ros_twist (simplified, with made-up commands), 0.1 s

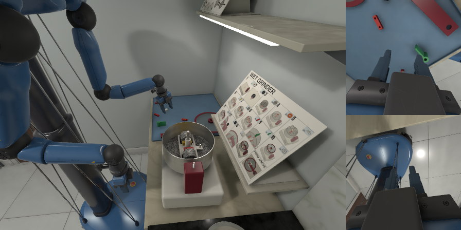R 204 -216 75, 0 0 -100, 0 -100 0, 26. L 424 278 146, 19 8 -98, -81 -55 -20, 51. Base. Camera 409 -620 758, 4 80 -59, 100 -8 -4

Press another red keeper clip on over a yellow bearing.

right_twist: {linear: {x: 0.000, y: 0.000, z: 0.000}, angular: {x: 0.00, y: 0.00, z: 0.00}}
right_gripper: {position: 0.026}
left_twist: {linear: {x: -0.119, y: 0.192, z: -0.118}, angular: {x: -0.26, y: 0.38, z: 0.39}}
left_gripper: {position: 0.051}
cmd_vel: {linear: {x: 0.000, y: 0.000}, angular: {z: 0.00}}
